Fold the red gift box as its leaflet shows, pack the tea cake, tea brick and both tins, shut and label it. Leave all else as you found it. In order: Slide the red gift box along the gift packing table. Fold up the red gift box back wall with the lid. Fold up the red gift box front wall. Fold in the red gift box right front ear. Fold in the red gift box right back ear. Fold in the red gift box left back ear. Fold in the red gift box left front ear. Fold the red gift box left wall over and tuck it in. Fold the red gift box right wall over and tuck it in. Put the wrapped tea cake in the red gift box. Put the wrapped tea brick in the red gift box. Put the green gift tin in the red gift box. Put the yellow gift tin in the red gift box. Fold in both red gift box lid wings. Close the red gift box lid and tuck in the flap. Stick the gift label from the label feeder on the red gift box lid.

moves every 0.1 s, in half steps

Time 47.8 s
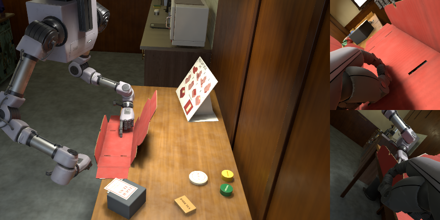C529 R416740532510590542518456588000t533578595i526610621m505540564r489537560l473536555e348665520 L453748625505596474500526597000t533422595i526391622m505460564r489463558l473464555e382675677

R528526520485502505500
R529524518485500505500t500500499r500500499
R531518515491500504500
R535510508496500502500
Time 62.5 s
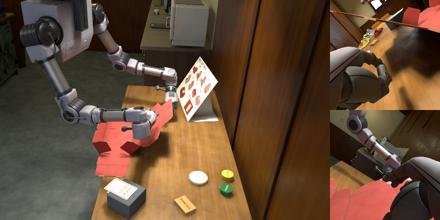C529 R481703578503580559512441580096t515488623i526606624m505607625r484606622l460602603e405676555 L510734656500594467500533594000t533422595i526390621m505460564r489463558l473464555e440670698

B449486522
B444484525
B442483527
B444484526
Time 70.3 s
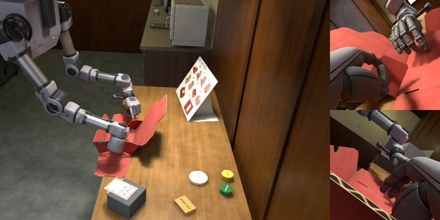C529 R448738599496581558505442581051t512514622i523580626m505580625r486581622l465581609e385671563 L463736639518587454468550581000t533422595i526390622m505460564r489463558l473464555e373680688

Rt497489499 L518528457501470498500
Rt498489500 L513526468501474498500i500499499
Rt499489500 L505514484
Rt500489500
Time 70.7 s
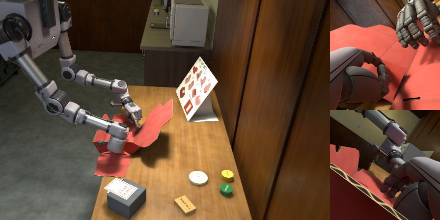C529 R448738599497581559505442581051t511515621i523580626m505580625r486581622l465581609e385671563 L467740630527587458453550573000t533422595i527388620m505460564r489463558l473464555e370682679

Rt501488501 Li500501500
Rt501489501 Li500501500
Rt502489501
Li500501501
Rt502490501 Li500500501
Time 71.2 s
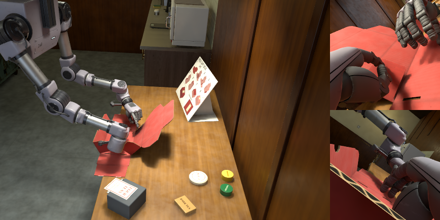C529 R448738600497581559504441581052t513514621i523580626m505580625r486581622l465581609e386671563 L467740631527587458454550573000t533422595i527388620m505460564r489463558l473464555e370682679

Rt502490501 Li500501501
Rt503490501 L498502499i500502501
hold
Li500502501
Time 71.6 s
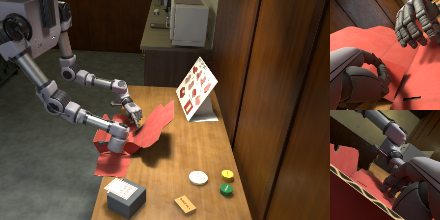C529 R448738599497581559504441581051t514514621i523580626m505580625r486581622l465581609e386671563 L467740631527587458454550573000t533422595i527389621m505460564r489463558l473464555e370682679

Rt503490501
hold
Rt503491501 L494494510500508500500
L486478529500522500500
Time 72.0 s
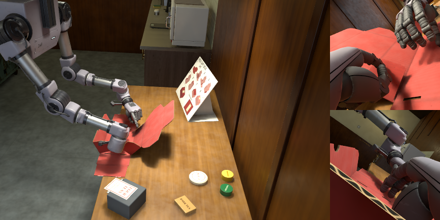C529 R448738599497581559504441581051t515514621i523580626m505580625r486581622l465581609e386671563 L466740631526586457455550574000t533422595i526390622m505460564r489463558l473464555e370682680

Rt503491501 L480472549502532501500i500501500
L477476561503532502500
Rt503492501 L477486566507530504500
L482494569513526506500i500499500
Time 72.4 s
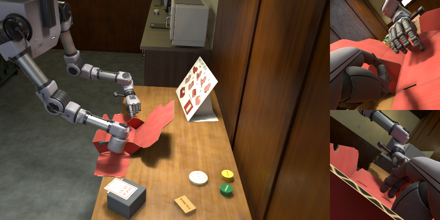C529 R448738599497581559504441581051t516515622i523580626m505580625r486581622l465581609e386671563 L461735645514589456474546585000t533422595i526391622m505460564r489463558l473464555e374679693

L500510559513520506500
Rt502493501 L520534543507514507500
L542548524500506512500
Rt502493501 L560548507492492521500
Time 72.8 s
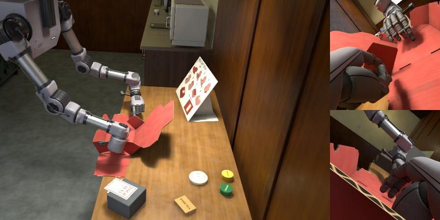C529 R448738599497581558504442581050t516516622i523580626m505580625r486581622l465581609e386671563 L467742653505590457478542588000t533422595i526390622m505460564r489463558l473464555e386676695

Rt502493501 L562540488489484524500
L552532474490482522500
L530522460493488515500
Rt501493501 L512510448497494508500
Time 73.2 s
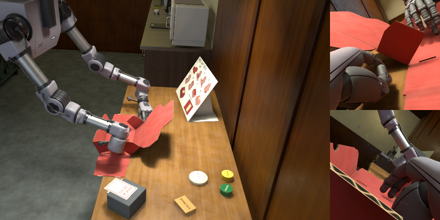C529 R448738599497581558504442581049t517516622i523580626m505580625r486581622l465581609e386671563 L477747646497587451463545581000t533422595i526390622m505460564r489463558l473464555e407670686

L497504456
Rt501494501 L493502477
Rt501493501
hold
